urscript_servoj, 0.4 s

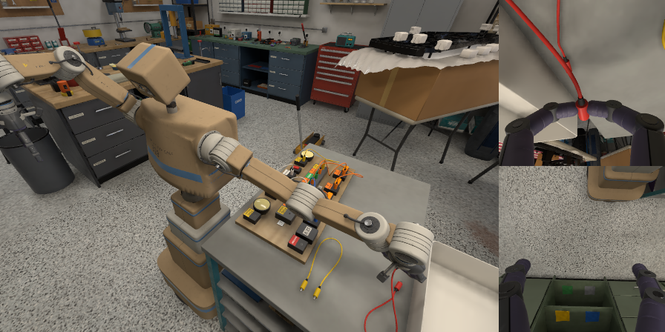R joints 150 11 -145 69 -84 63 33, 429 -290 1115, 2 0 -100, 0 100 0, 126, tips 0 -74 146, 0 74 147. L joints -21 71 83 46 5 -108 -18, -50 854 940, -46 15 -87, -30 -95 0, 8, tips 0 13 130, 0 -11 130. Torso joints 417. Base. Camera 480 720 1551, -63 -49 -60, -61 79 0
servoj([2.6254, 0.1916, -2.5285, 1.2072, -1.4642, 1.1034, 0.5753]) # right
rq_move(0) # right
set_thumb([0.000, -0.074, 0.146]) # right
set_index([0.000, 0.074, 0.147]) # right
servoj([-0.3625, 1.2409, 1.4561, 0.7967, 0.0905, -1.8897, -0.3160]) # left
rq_move(240) # left
set_thumb([0.000, 0.013, 0.130]) # left
set_index([0.000, -0.011, 0.130]) # left
set_torso([0.417])
set_base([0.000, 0.000, 0.0000])

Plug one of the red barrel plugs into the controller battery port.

servoj([2.6257, 0.1905, -2.5310, 1.2069, -1.4627, 1.1056, 0.5750]) # right
servoj([-0.3599, 1.2438, 1.4498, 0.7956, 0.0903, -1.8908, -0.3129]) # left
rq_move(255) # left
set_thumb([0.000, 0.003, 0.124]) # left
set_index([0.000, 0.004, 0.122]) # left
set_torso([0.419])
